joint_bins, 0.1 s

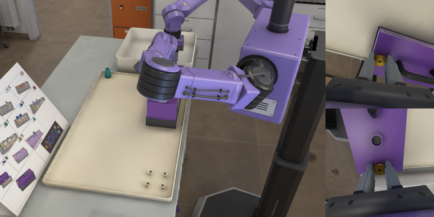R joints 113 36 67 112 77 90 -67, 445 -100 1000, 0 0 -100, 94 35 0, 27. L joints 118 47 64 128 76 89 69, 381 136 1000, 0 0 -100, 36 -93 0, 27. Torso joints 786. Base. Camera -8 1078 1742, 30 -73 -62, -92 -40 2

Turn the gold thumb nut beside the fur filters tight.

126 129 130 128 126 130 169 0 130 127 126 128 130 126 87 0 128 128 128 128
